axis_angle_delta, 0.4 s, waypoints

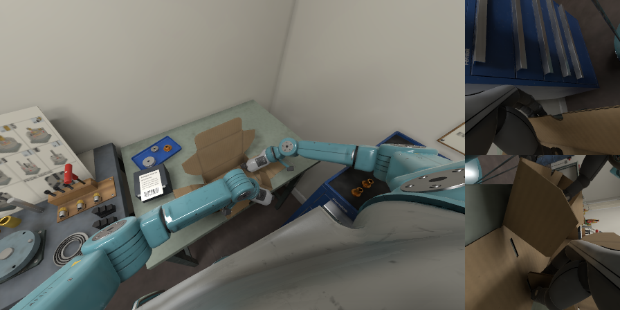R 450 -269 20, 60 6 -80, -10 99 0, 0, tips 13 38 123, 18 50 125, 5 50 125. L 306 -223 40, 50 -14 -85, 62 74 25, 52, tips 15 -15 124, 21 -80 125, 4 -82 125. Base. Head -26 52. Camera 116 -32 615, 55 -27 -79, -43 -90 0

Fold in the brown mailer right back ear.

right position: -0.1 0.0 -0.4; rotation: -0.08 1.00 0.06 0.5; gripper: 0.0; thumb: 0.9 2.5 -1.1; index: 0.2 -1.4 -0.7; middle: 0.0 -0.7 -0.3
left position: 3.5 0.0 1.9; rotation: -0.74 0.45 0.50 6.3; gripper: 5.2; thumb: 0.0 0.1 0.0; index: 0.0 0.0 0.0; middle: 0.0 0.3 0.0
base: 0.0 0.0 0.0
